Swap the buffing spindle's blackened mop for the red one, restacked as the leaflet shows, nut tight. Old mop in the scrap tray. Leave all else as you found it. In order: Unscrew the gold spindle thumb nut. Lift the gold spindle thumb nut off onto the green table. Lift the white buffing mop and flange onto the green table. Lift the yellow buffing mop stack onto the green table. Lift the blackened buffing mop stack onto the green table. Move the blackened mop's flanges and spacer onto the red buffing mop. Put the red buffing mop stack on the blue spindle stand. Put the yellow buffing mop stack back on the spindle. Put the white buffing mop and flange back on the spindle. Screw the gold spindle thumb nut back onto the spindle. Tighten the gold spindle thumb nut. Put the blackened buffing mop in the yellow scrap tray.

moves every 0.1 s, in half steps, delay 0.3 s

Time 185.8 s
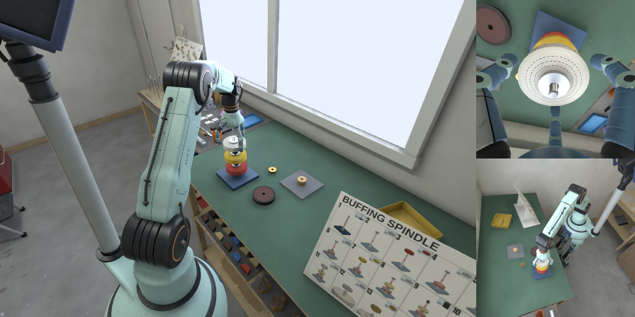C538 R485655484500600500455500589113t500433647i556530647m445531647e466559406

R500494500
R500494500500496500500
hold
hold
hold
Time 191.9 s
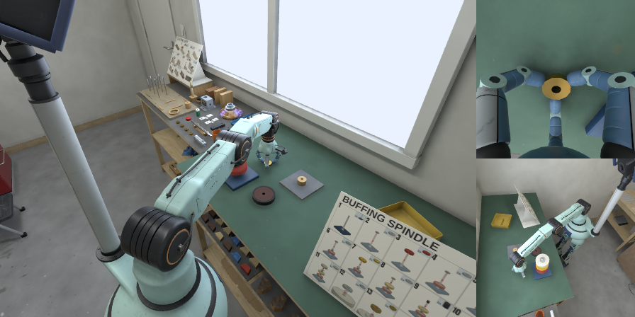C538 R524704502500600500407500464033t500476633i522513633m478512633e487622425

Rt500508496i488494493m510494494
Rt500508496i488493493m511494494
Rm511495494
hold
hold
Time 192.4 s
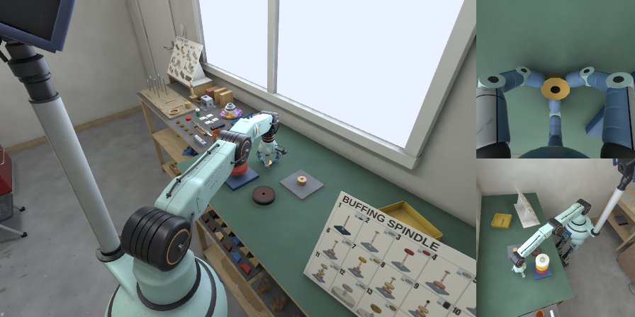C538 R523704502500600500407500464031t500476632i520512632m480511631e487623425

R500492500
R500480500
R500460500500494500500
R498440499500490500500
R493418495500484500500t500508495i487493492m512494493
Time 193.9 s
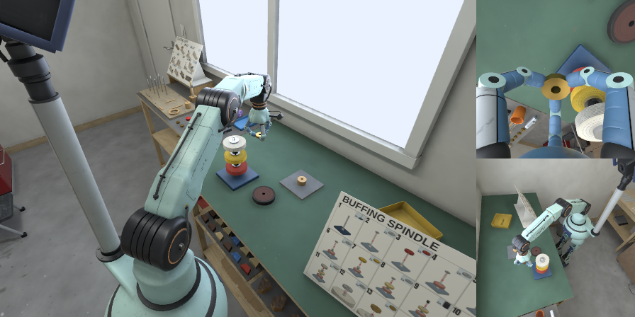C538 R512657496500600501427500431030t500477632i520512632m480511631e480582418

R419466462499480502500
R429484466499484502500
R443500473499488502500
R465508483499492502500
R486510493
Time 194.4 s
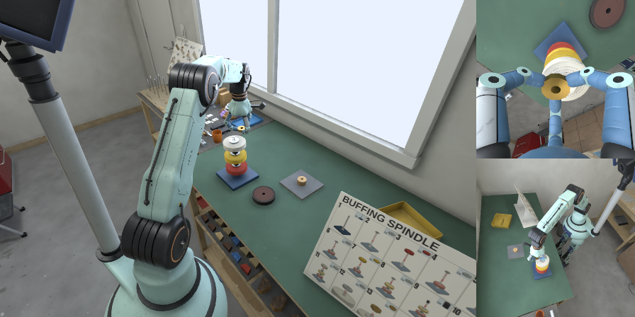C538 R492644486500600501444501417030t500477632i520512632m480511631e469560406

R497506498t500509495i485491490m513494492
hold
R500500500
hold
hold
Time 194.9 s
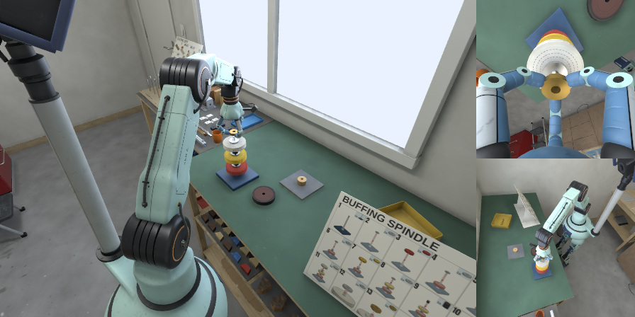C538 R486645483500600500448500415030t500477632i520511632m480511631e465556403

R500502500500498500500
R499504502
R499506502
R497508501
R498508499
R498508499
R500510500
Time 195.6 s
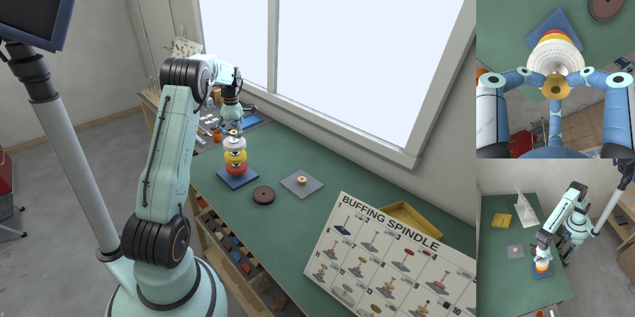C538 R485646483500600500449500414030t500477632i520511632m480511631e465556403

R500510500
R500508500
R500508500
R500508500
R500506500
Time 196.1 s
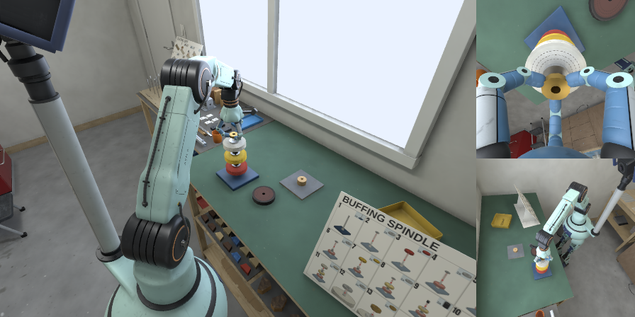C538 R485649483500600500449500414030t500477632i520511632m480511631e466557404

hold
hold
R500500500500550500500
R500500500500598500500
R498498499500616500500i484492489m514494492
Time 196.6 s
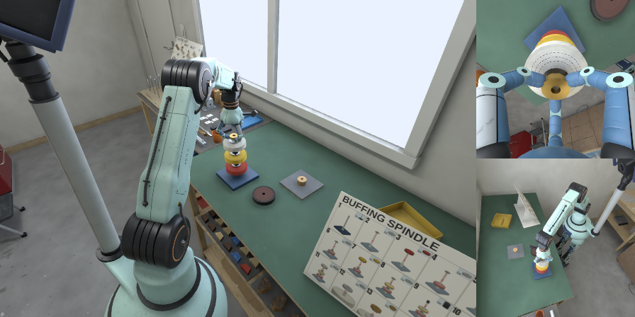C538 R485651483500600500449500414030t500477631i520511632m480511631e466557404

R499498497500616500500
R499498497500618500500
R499498497500616500500
R499498497499616502500
R498498499499618502500
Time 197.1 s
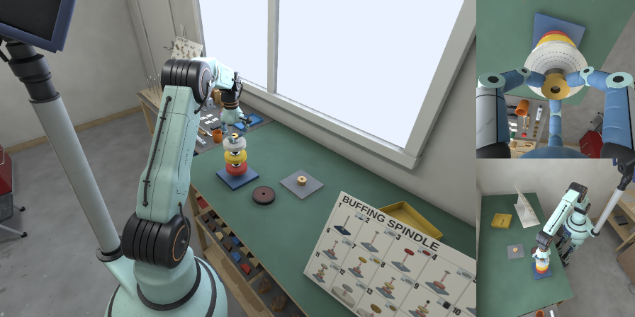C538 R485651483500600501403500477030t500476632i520511632m480511631e466557404

R497498498500616500500
R497498498500616500500
R497498498500618500500
R497498498500618500500
R497498498500618500500
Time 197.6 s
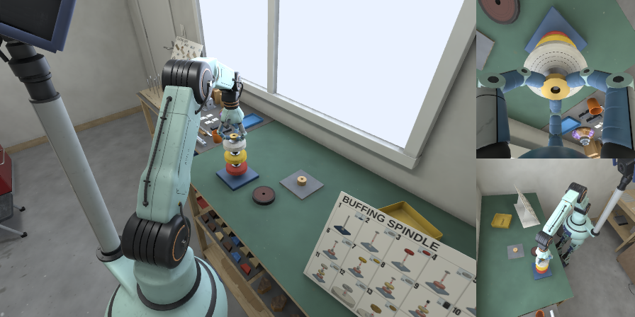C538 R486651483500600500435500576030t500477632i520511631m480511631e466557404

R496498499500616500500
R496498499500616500500
R496498499500618500500
R496498499500616500500
R496498499500616500500
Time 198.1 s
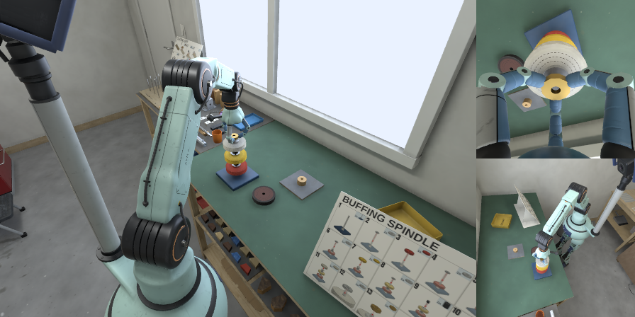C538 R486651483500600500539500592030t500477631i520512631m480511631e466557405

R496498502501618498500
R496498502501618498500
R497498501500616500500
R499498502500618500500
R499498502501616498500
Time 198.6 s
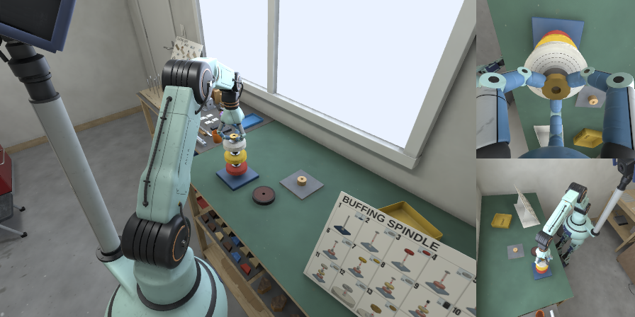C538 R486651483500600500600500506030t500477631i520512631m480512631e466557405

R499498502501616498500
R499498502500618500500
R499498502500610500500
R500498500500568500500
R500498500500524500500
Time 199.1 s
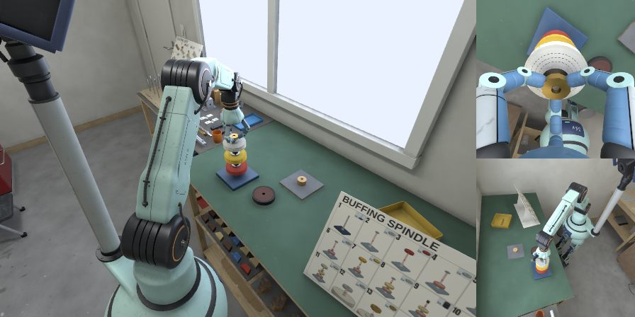C538 R485651483500600500551500414030t500477631i521512632m481512631e466557404

hold
hold
Rt500507496i487494493m510494494
R500498500500496500500t500502499i495498498m504498498
R500498500500494500500t500499500i501500500m499501500
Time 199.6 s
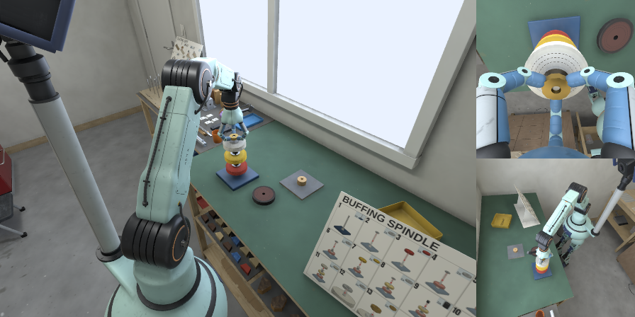C538 R485651483500600500501500400030t500477631i521512632m481512631e466557405

R500500500500488500500t500497500i502501500m498502500
R500500500500450500500t500496500i503501500m497502500
R500500500500406500500
R500500500500388500500
R500500500500384500500i501500499
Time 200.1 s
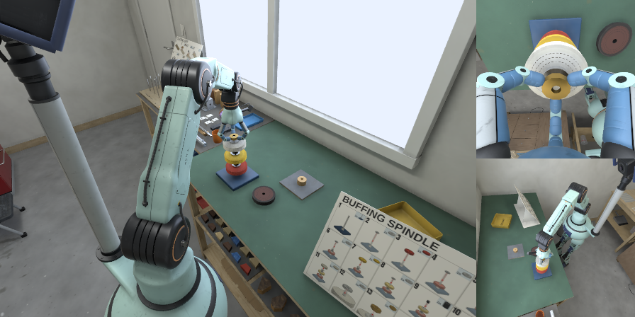C538 R485651483500600500511500401035t500475632i523513632m478513632e466557404

R500500500500382500500m499500500
R500500500500384500500t500499500i501501500
R500500500500384500500t500499501
R500500500500384500500m499501501
R500500500500382500500
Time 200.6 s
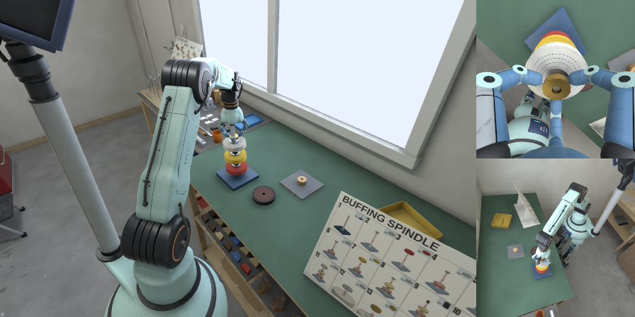C538 R485651483500600500592500461040t500472632i525514632m476514632e466557405

R500500500500384500500
R500500500500384500500
R500500500499382502500
R500500500499384502500
R500500500500384500500
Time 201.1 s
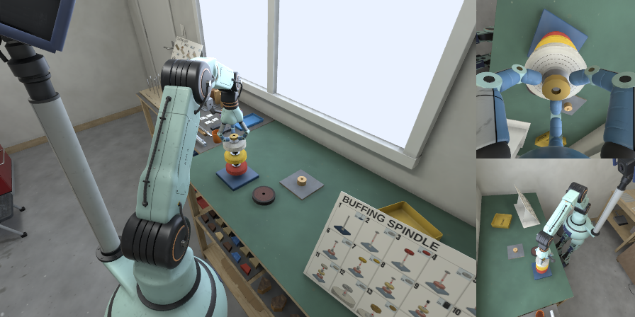C538 R485651483500600500576500564042t500471633i525514632m475515633e465557404

R500500500500384500500
R500500500500384500500
R500500500500384500500
R500500500500384500500
R500500500500384500500
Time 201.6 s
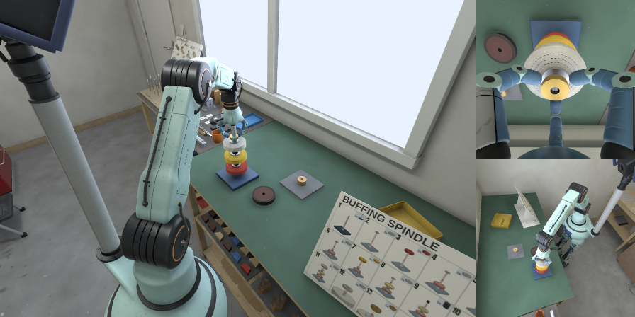C538 R485651483500600500477500597042t500471633i525514632m475515633e466557405

R500500500500384500500
R500500500500384500500
R500500500500384500500
R500500500500384500500
R500500500500384500500
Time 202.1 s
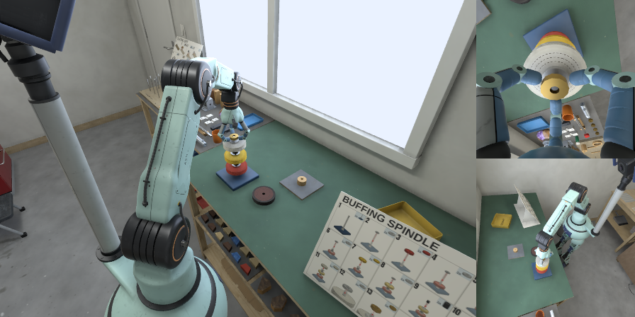C538 R485651483500600500403500525042t500471633i525514632m475515633e466557404

R500500500500382500500
R500500500500390500500
R498500499500432500500
R498500499500476500500
R500500500
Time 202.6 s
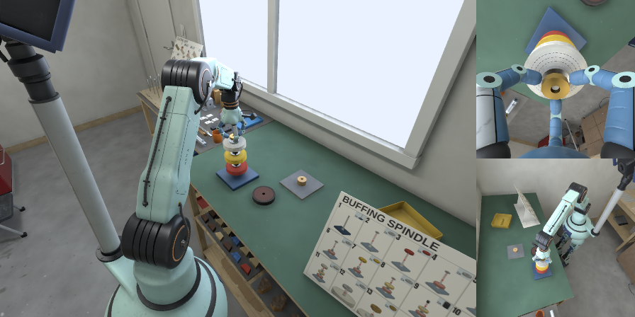C538 R485651483500600500433500425042t500471633i525514632m475515633e466557405

hold
Rt500506500i496498501m504497500
R500500500500502500500
R500500500500504500500i496498500m505497500
R500500500500504500500t500498500m504498500
R500500500500504500500t500503497i493496496m506496496
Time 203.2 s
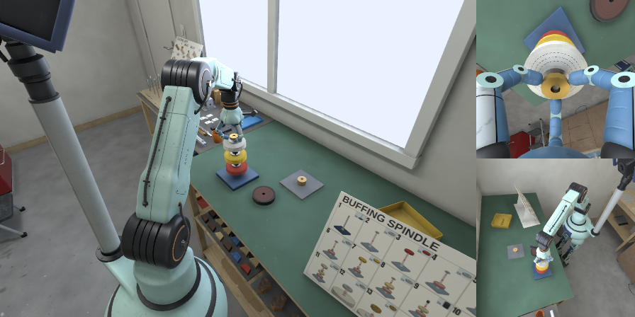C538 R485651483500600500450500414037t500474633i524514633m477514633e466557405

R500500500500506500500t500509495i487492492m511493492
R500500500500514500500t500509495
R500498500500552500500
R500498500500592500500
R500498500500610500500t500508496i488493493m511493493
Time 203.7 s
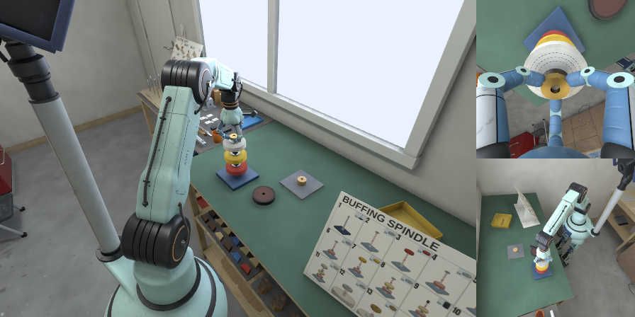C538 R485651483500600500445500416031t500476632i521512632m481511632e466557405

R500500500500616500500t500510495i487492491m512492492
R500500500500618500500t500511494i485491490m513491490
R499498497500616500500m514491490
R499498497500618500500
R499498497500616500500i487491491m513492491
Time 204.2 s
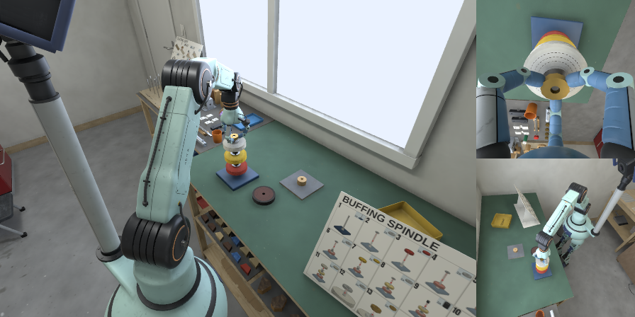C538 R485651483500600500400500490030t500476632i520512632m481511632e466557405

R499498497500614500500
R499498497500616500500
R498498496500616500500
R497498498500616500500
R497498498500618500500t500509495i488491492
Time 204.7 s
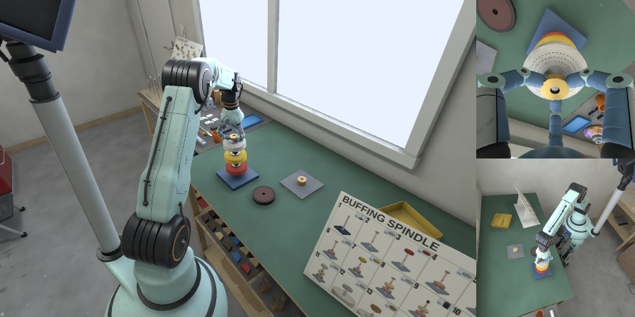C538 R485651483500600500446500584030t500476632i520512632m481511631e466557405

R497498498500616500500m512491492
R497498498500616500500
R497498498500616500500
R497498498500616500500
R496498499500616500500
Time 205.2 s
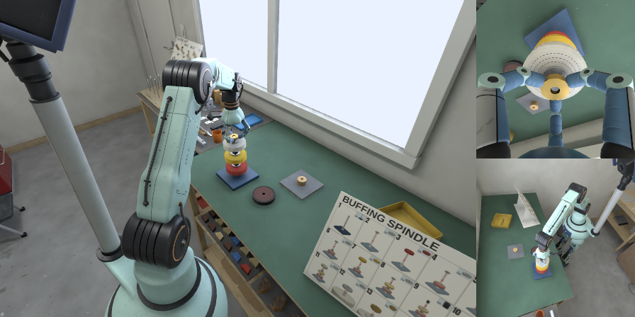C538 R486651483500600500550500586030t500476632i520512632m481511632e466557405

R496498499501614498500
R496498499501616498500
R494498501500616500500
R494498501500618500500
R496498502500616500500
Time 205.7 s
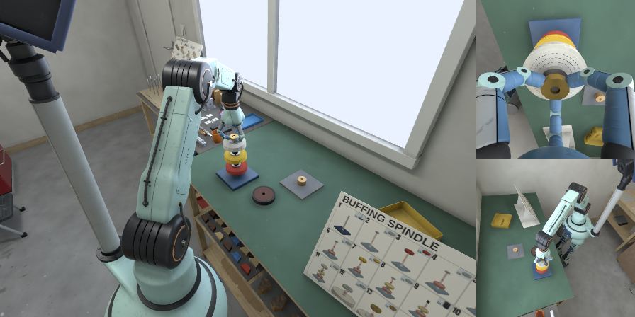C538 R486651483500600500600500496030t500476632i520512632m481511632e466557405

R496498502500616500500
R496498502500616500500
R496498502500610500500
R499498502500568500500
R499498502
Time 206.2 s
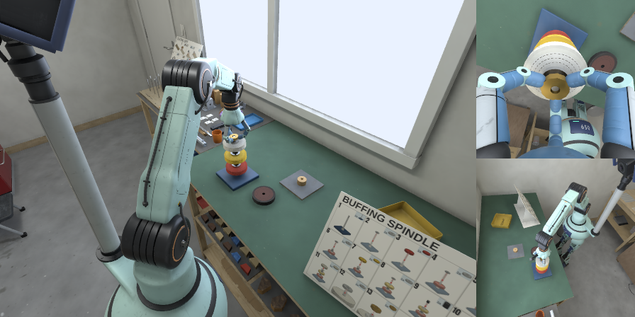C538 R485651483500600500542500409030t500476632i520512632m481511632e466557405

hold
Rt500508496i490491493m510492493
Rt500507497i491493495m508493495
Rt500502499i497497498m503498498
R499498502500496500500t500499500i500501500m499500500
R499500502500494500500t500497500i502501500m498501500
R499500502500486500500t500496500i503502500m497502500
R499500502500448500500
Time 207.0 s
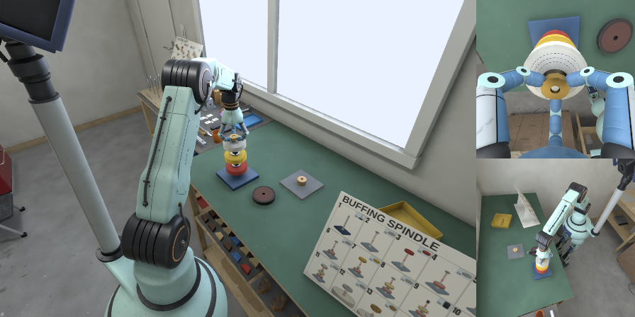C538 R485651483500600500502500400031t500476632i521512632m481511632e466557404

R500500500500408500500
R500500500500388500500i501500499
R500500500500384500500m498501500
R500500500500384500500i501500500
R500500500500382500500
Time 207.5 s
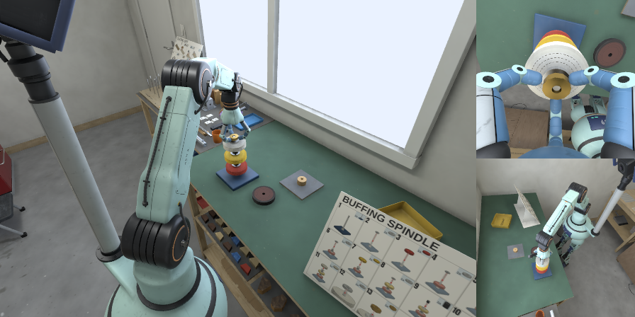C538 R485651483500600500540500408039t500471632i524514633m477513632e466557405

R500500500500384500500
R500500500500384500500m499500500
R500500500500382500500
R500500500500384500500
R500500500500384500500
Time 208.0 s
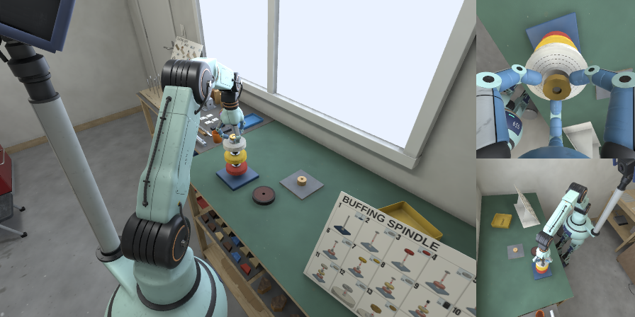C538 R485651483500600500600500493041t500471632i525514632m476514632e466557405

R500500500500384500500
R500500500500384500500
R500500500500384500500
R500500500500384500500
R500500500500384500500
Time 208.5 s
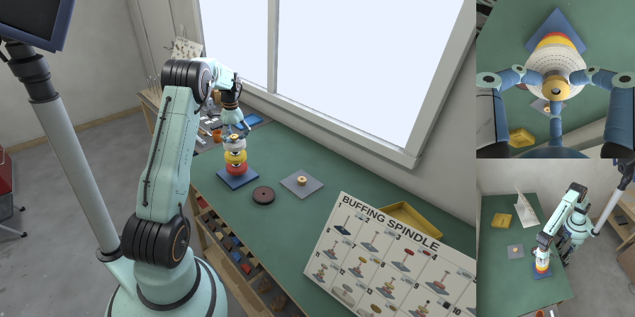C538 R485651483500600500551500586042t500471632i525514632m475514632e465557404

R500500500500384500500
R500500500500384500500
R500500500500384500500
R500500500498384499500
R500500500498384499500
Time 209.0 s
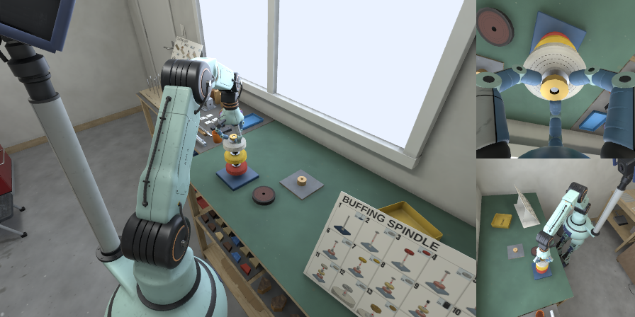C538 R485651483500600501447500585042t500471632i525514632m475514632e466557404

R500500500500384500500
R500500500500384500500
R500500500500384500500
R500500500500384500500
R500500500500394500500
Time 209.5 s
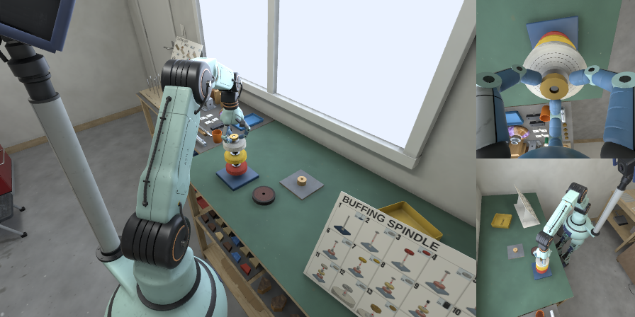C538 R485651483500600500400500492042t500471632i525514632m475514632e466557405

R500500500500432500500
hold
hold
R500500500500500500500
hold
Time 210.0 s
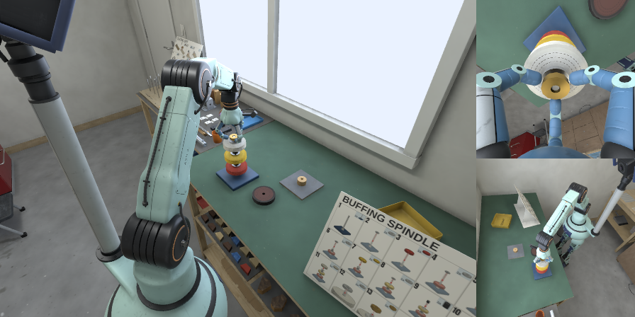C538 R485651483500600500448500414042t500471632i525514632m475514632e466557405

Rt500505500i496498500m504498500
R500500500500502500500
R500500500500504500500t500505500i496498500m504498500
R500500500500506500500t500498500i501500500m504498500
Rt500501499i496498498m503498498
R498500499500504500500t500507496i489494494m509495494
R500500500500512500500t500509495i487492492m511494492
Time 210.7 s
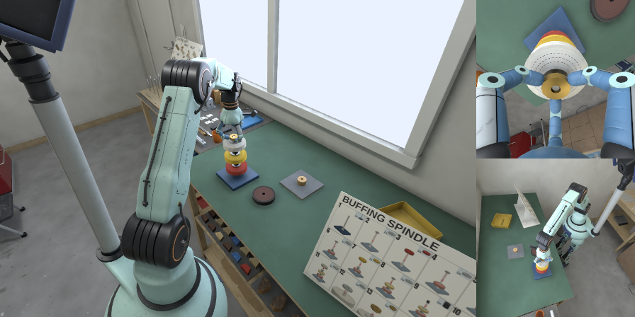C538 R485651483500600500449500414035t500475633i523513633m478512632e466557405

R500500500500552500500t500508496i488493493m510495494
R500498500500594500500
R500498500500612500500t500508496i487494493m510494494
R500500500500616500500t500509495i486493492m511493493
R498500499500616500500t500511494i484492490m513492491
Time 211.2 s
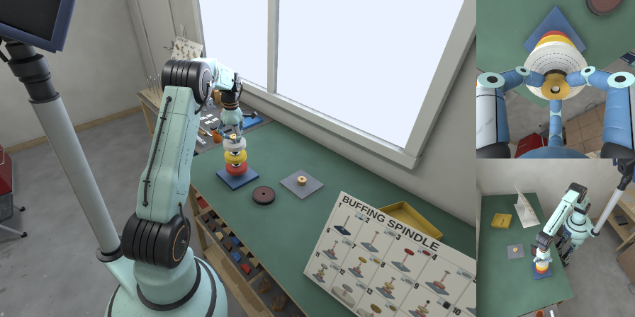C538 R485651483500600500433500426031t500475631i522512631m481511631e466557405

R498498499500616500500i484492490m514492491
R498498499500616500500
R498498499500616500500
R498498499500616500500
R498498499500616500500
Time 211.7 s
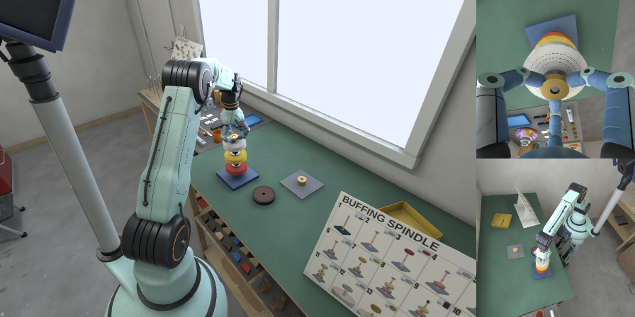C538 R485652483500600500403500523030t500476631i520511631m481511631e466557405

R498498499500616500500
R498498499500616500500
R497498498500614500500
R497498498500616500500
R497498498500616500500
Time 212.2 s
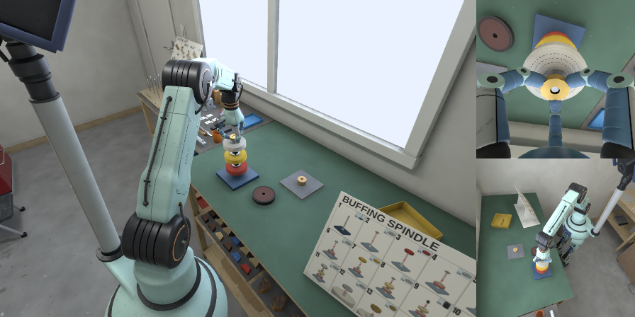C538 R485652483500600500477500597030t500476631i520512631m481511631e466557405

R497498498500616500500
R497498498500618500500
R497498501500616500500
R497498501500616500500
R497498501501614498500
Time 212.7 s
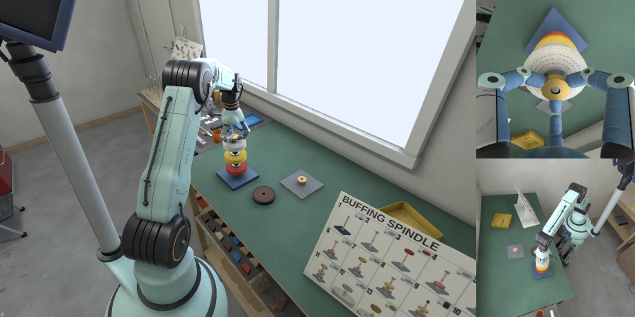C538 R486652483500600500575500566030t500477631i520512631m481511631e466557405

R497498501501616498500
R497498501500616500500
R497498501500616500500
R497498501500618500500
R497498501500616500500
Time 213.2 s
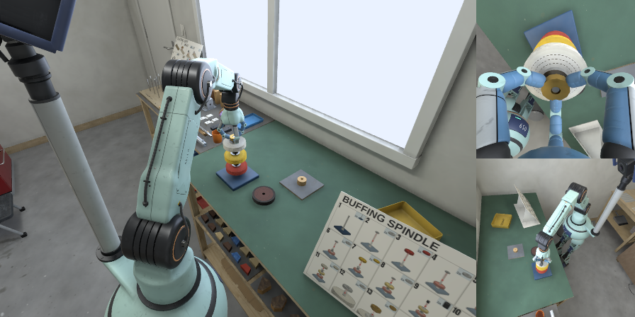C538 R486652483500600500593500463030t500477631i521512631m481511631e466557405

R497498501500608500500
R497498501500568500500
R497498501500524500500
hold
hold
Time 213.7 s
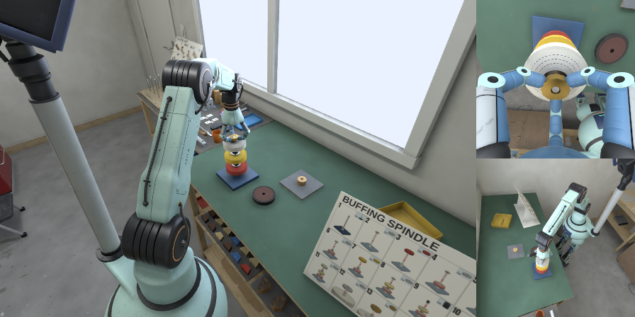C538 R485652483500600500513500401030t500477631i521512631m481511631e466557405

R497498501501496498500t500508496i487494493m511493494
Rt500503499i495498498m504497498
R497498501500494500500t500499500i501500500m499500500
R497500501500486500500t500497500i502501500m498502500
R500500500500448500500t500497500i502501500m497502500
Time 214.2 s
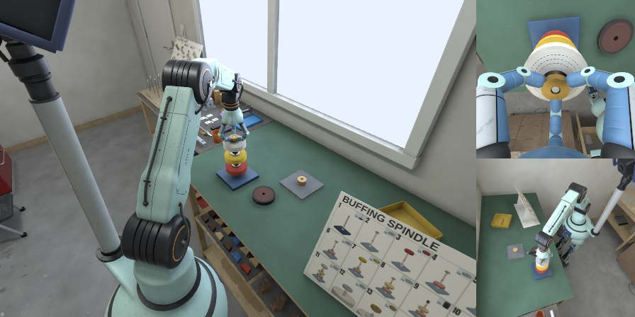C538 R485652483500600500502500400030t500476631i521512631m481511631e466557405

R500500500500406500500
R500500500500388500500
R500500500500382500500t500499500m498501500
R500500500500382500500i501500500
R500500500500384500500
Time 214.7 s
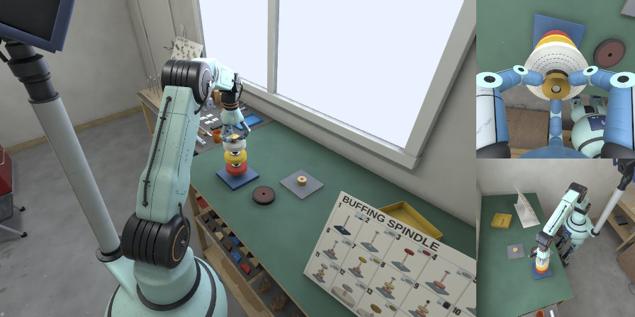C538 R485652483500600500539500408037t500473632i524514632m478513631e466557405

R500500500500384500500m499500500
R500500500500384500500t500499501m499500501
R500500500500384500500i500501500
R500500500500384500500
R500500500500384500500
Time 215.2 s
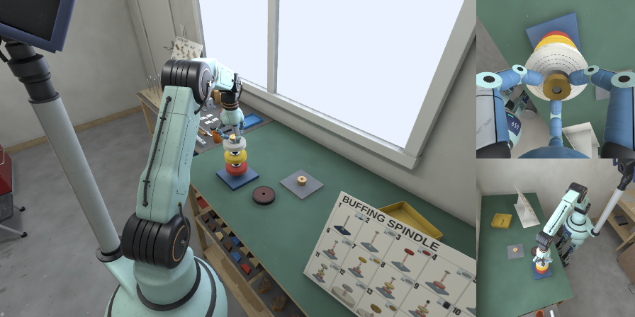C538 R485652483500600500600500494040t500472632i525514632m476514632e466557405

R500500500500384500500
R500500500499384502500
R500500500499386502500
R502500501500384500500
R500500500500382500500
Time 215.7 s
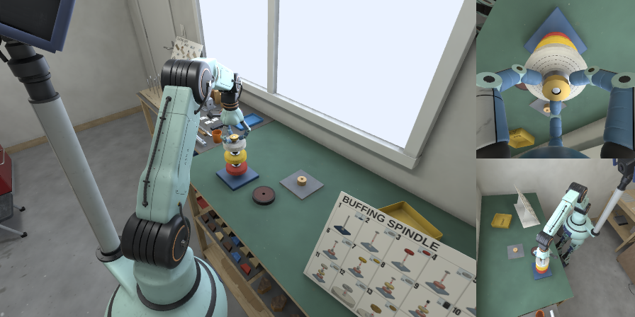C538 R485652483500600501551499586041t500471633i525515632m475514632e465557404

R500500500500384500500
R500500500500384500500
R500500500500384500500
R500500500500384500500
R500500500500384500500
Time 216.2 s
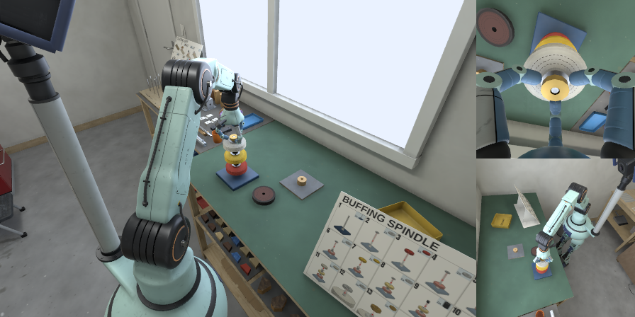C538 R485652483500600500447500585042t500471633i525515632m475514633e466557405

R500500500500384500500
R500500500500384500500
R500500500500384500500
R500500500500384500500
R500500500502392501500
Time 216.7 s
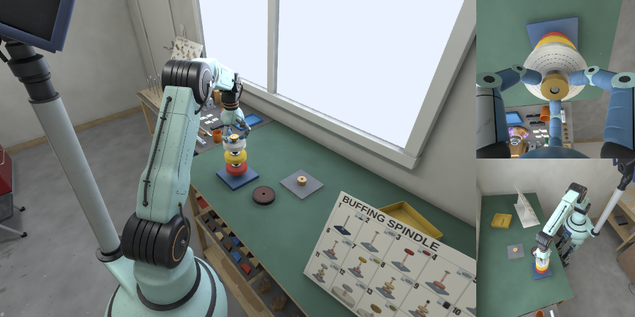C538 R485652483500600500400500492042t500471633i525515632m475514633e466557405

R500500500502434501500
R500498500500476500500
hold
hold
R500500500500504500500t500506500i496497500m504498500
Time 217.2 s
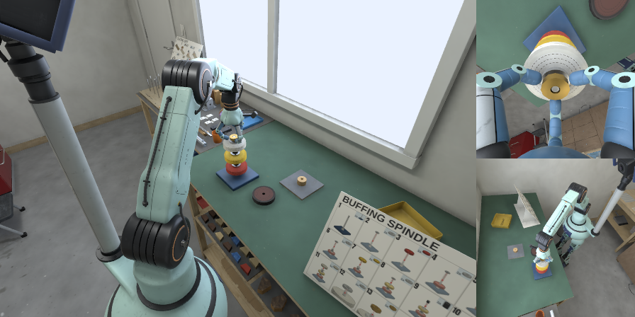C538 R485652483500600500449500414042t500471633i525515632m475514633e466557405

hold
R500500500500504500500t500505500m504498500
R498502499500506500500t500499499
R498502499500506500500t500504497i494496496m506497496
R498500499500512500500t500509494i487493492m512493492
